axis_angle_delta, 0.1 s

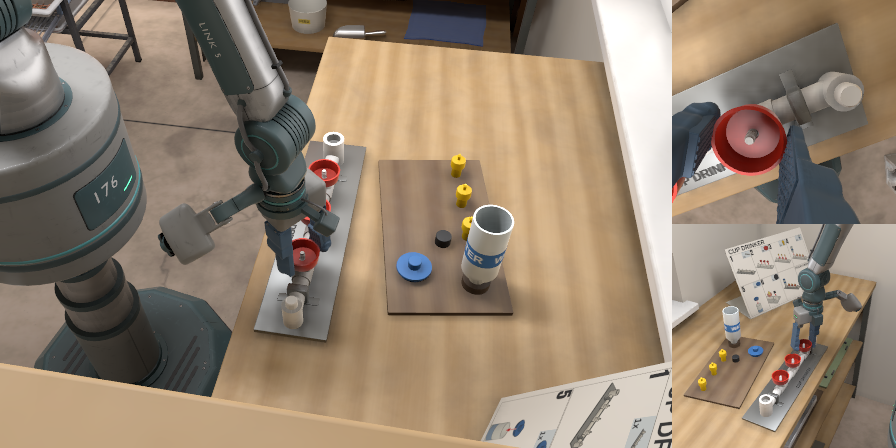R 508 -55 71, 1 0 -100, -49 -87 0, 51. Base. Camera 763 -561 795, -22 62 -75, 94 33 0

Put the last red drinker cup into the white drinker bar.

gripper: 6.8
base: 0.0 0.0 0.0
